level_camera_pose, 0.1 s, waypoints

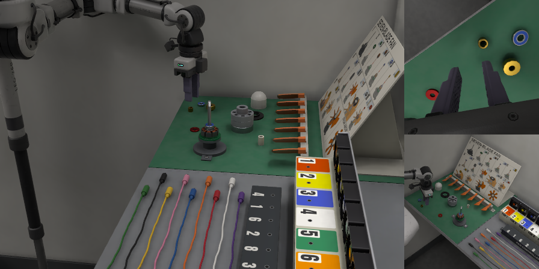R -38 554 1474, 0 100 0, 49 0 87, 28. Base. Camera 1437, -1 42 91, 100 1 0
R491638618500600500549500587028 B500500500

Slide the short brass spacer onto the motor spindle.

R489648626500600500549500587028 B499499500
